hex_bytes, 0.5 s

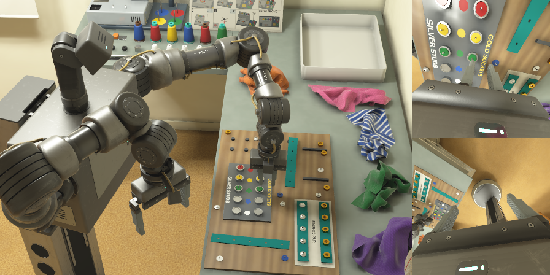R -123 996 878, 0 100 0, -77 0 -64, 110. L 155 1386 1355, 0 100 0, 99 0 -11, 28. Base. Camera 1452, -2 66 75, 100 3 0

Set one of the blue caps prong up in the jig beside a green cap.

8008008008008008000007CE9C18A4800800800C60800800800
